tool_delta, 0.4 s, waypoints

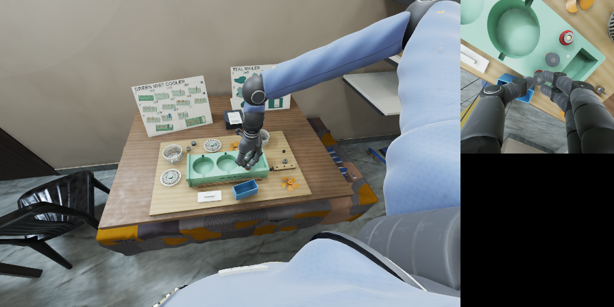R 79 655 495, 0 100 0, 79 0 62, 11, tips 0 -17 176, 15 17 178, -15 17 178. Base. Head -18 50. Camera 1593, 0 77 64, 100 0 0

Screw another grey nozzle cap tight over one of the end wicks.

R500501508500501513489t500508497i500493498m500495498 B500500500 E499500
